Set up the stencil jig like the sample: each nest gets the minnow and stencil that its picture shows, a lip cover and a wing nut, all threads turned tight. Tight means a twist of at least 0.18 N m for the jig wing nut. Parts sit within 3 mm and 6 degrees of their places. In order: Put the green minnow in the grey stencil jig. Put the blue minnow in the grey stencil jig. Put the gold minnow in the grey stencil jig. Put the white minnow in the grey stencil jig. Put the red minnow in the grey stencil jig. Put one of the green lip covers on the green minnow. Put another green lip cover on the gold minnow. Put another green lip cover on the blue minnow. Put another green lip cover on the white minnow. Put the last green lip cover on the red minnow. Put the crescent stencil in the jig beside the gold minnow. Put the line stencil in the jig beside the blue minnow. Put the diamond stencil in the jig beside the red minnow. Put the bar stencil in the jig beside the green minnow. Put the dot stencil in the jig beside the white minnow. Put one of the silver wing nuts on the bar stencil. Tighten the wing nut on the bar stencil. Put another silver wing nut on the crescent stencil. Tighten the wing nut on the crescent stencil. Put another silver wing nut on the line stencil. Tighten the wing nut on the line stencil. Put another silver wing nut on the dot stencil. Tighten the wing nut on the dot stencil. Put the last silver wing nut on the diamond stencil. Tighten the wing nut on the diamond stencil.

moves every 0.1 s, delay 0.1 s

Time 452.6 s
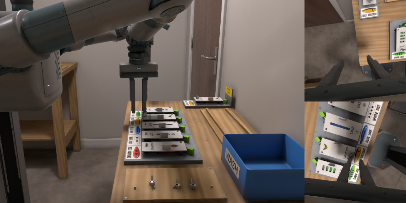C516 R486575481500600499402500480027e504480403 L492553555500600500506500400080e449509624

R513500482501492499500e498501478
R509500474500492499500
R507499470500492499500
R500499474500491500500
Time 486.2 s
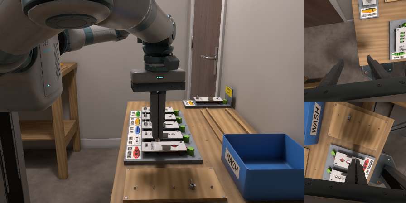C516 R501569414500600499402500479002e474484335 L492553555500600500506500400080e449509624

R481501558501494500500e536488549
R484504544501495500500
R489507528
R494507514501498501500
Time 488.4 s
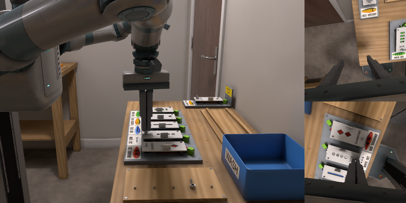C516 R493575437500600500401500489002e490482356 L492553555500600500506500400080e449509624

R498501500500548501500
R499500500500527500500
hold
hold
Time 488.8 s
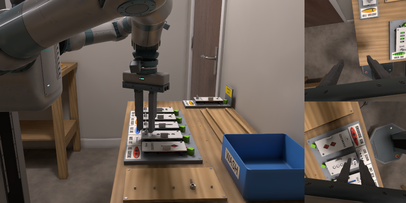C516 R493575437500600500411500545027e489480357 L492553555500600500506500400080e449509624

R499498499
R498497498
R493497492500497500500
R486498486500495500500
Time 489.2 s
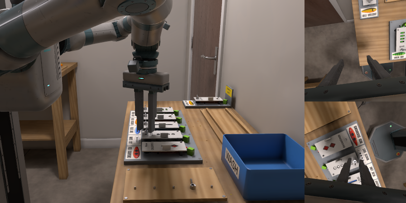C516 R493575437500600500412500548027e489479357 L492553555500600500506500400080e449509624

R482499488500493500500
R481499495500492500500
R481499502500491500500
R481500507500491500500
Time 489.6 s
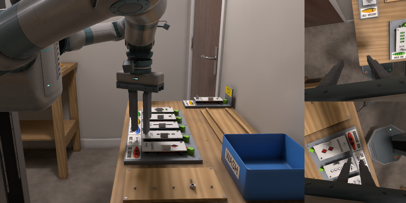C516 R489575433500600500409500542028e487480353 L492553555500600500506500400080e449509624

R487500514500491501500e509497515
R496500520500492501500e512496521
R504499524500492501500
R507499525501491500500
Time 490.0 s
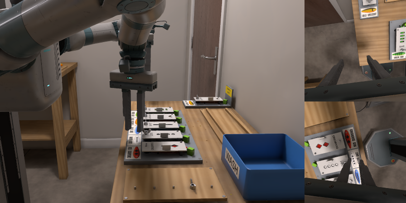C516 R485575437500600499405500532028e490479358 L492553555500600500506500400080e449509624

R511499517501491500500
R514500506501491500500
R517500498501492500500
R517500493500492500500
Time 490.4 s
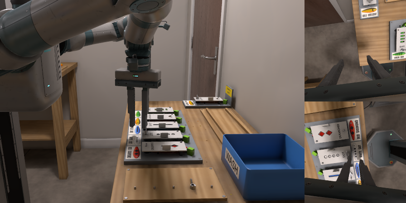C516 R488575443500600500403500523027e493479363 L492553555500600500506500400080e449509624

R512500486500491499500
R504500478500491499500
R498499471500491499500e484503472
R495499469500492500500e483503471
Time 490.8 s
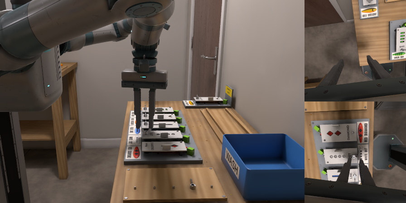C516 R492575440500600500401500513027e491481359 L492553555500600500506500400080e449509624

R490500476500492500500e487502479
R486500486500492500500
R482500494499491500500
R481500499499491500500
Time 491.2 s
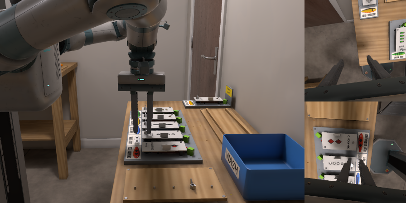C516 R490575432500600501400500504028e486481351 L492553555500600500506500400080e449508624

R483499508500491500500
R488499517500492500500
R493499524500492501500
R497500527500492501500
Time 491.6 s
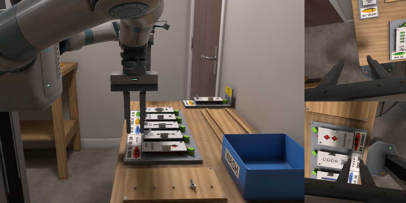C516 R485575433501600500400501494028e488481353 L492553555500600500506500400080e449508624

R504500521500491500500e512498521
R510500512500491500500
R515499505501491500500
R517499500501491500500
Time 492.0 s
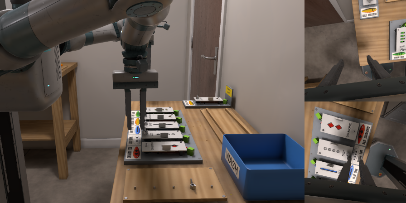C516 R486575441500600499401500484027e492480361 L492553555500600500506500400080e449509624

R516499491501492500500
R513500482500492499500
R510500474500492499500
R507500471500491499500
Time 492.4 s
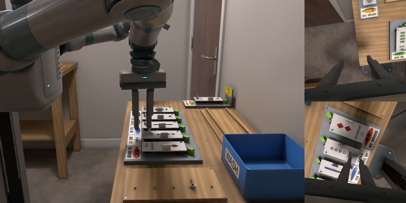C516 R491575439499600500403500474027e491482358 L492553555500600500506500400080e449509624

R500500474500491500500e486504478
R491500481500491500500
R485499488500492500500
R482499492499492500500
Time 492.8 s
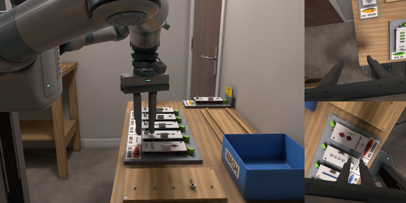C516 R492575431500600500407500464028e486483350 L492553555500600500506500400080e449509624

R481499501499492500500
R483499512500491500500
R485499520500491500500
R487500524500491500500
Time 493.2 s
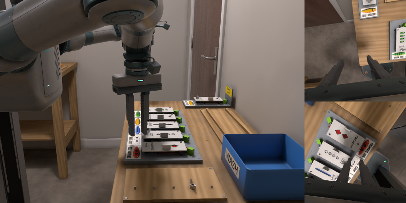C516 R487575430501600500410500456028e486483350 L492553555500600500506500400080e449509624

R495500521500492500500e514496523
R505500515500492500500
R512499511500492500500
R515499508501491500500
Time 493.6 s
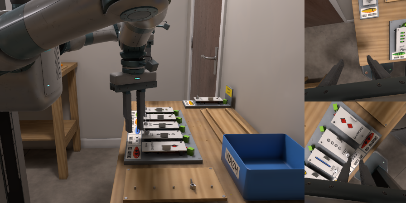C516 R485575437500600499415500448027e490482357 L492553555500600500506500400080e449508624

R517499499501491500500
R518500488501491500500
R518500479500492500500
R517500476500492500500
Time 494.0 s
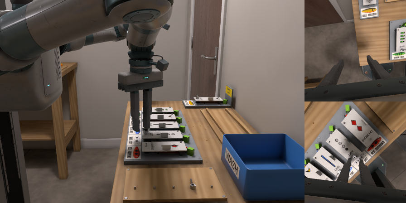C516 R491575438500600500421500439027e491483357 L492553555500600500506500400080e449509624

R509500477500492499500
R499500480500491499500
R491499483500491499500e488500484
R486499486499492500500
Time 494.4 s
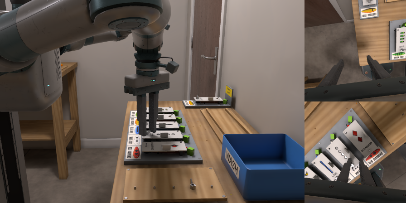C516 R495576431500600501427500432028e487485349 L492553555500600500506500400080e449509624

R482500494499492500500
R479500504499491500500
R478499513500491500500
R478499517500491501500
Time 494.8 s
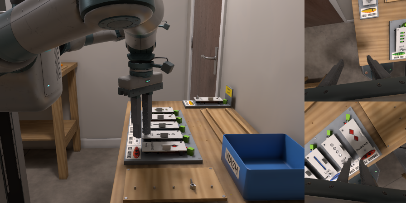C516 R490576429501600500434501425028e485485347 L492553555500600500506500400080e449509624

R487499518500491501500
R498500516500491501500
R507500516500492500500
R511500514501492500500
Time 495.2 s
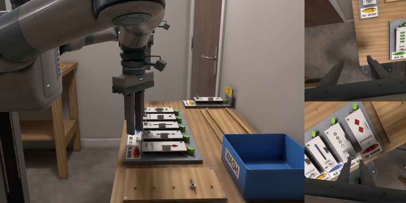C516 R486575434500600499442500419027e489484353 L492553555500600500506500400080e449509624

R516500506501491500500e503500505
R519499497500492500500e499503496
R517499495500494500500e498502495
R511499497
